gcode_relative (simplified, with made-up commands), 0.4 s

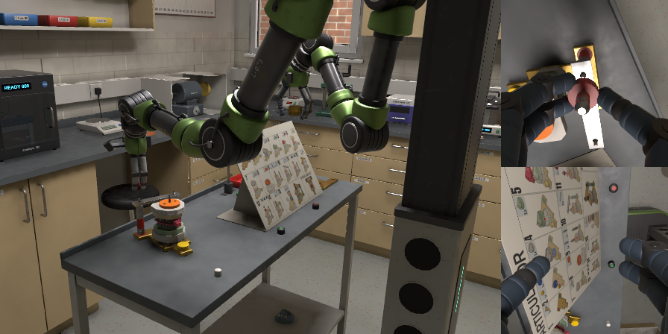R 426 -392 333, 0 0 -100, -100 -3 0, 61, tips 0 -40 146, 12 39 147, -12 38 147. L 661 80 172, -1 1 -100, 82 -57 -2, 17, tips 0 18 145, 12 -16 146, -12 -15 147. Base. Camera -249 917 590, 52 -81 -29, -84 -54 2

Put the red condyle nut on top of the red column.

T1 G91 G1 X0.0 Y0.0 Z0.0 A0.0 B0.0 C0.0 S61.9
T2 G91 G1 X-0.8 Y-0.5 Z-18.9 A2.7 B-0.4 C0.2 S2.2
T2 M100 (index) 0.0 -0.5 1.4
